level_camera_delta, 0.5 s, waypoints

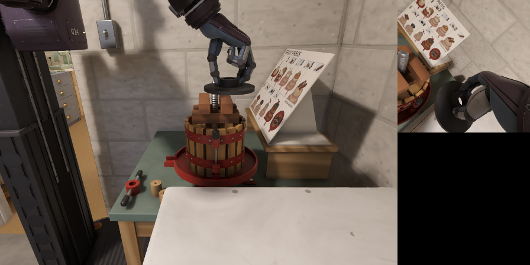R 57 72 448, 0 100 0, 98 0 19, 30, tips 12 18 104, 20 60 105, 5 61 105, -8 35 48, -18 35 43. Base. Camera 423, -1 38 93, 100 3 0

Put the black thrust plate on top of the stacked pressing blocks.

R487487621501497500485t503528490i498486496m500486495r500501499l500501500 B500500500
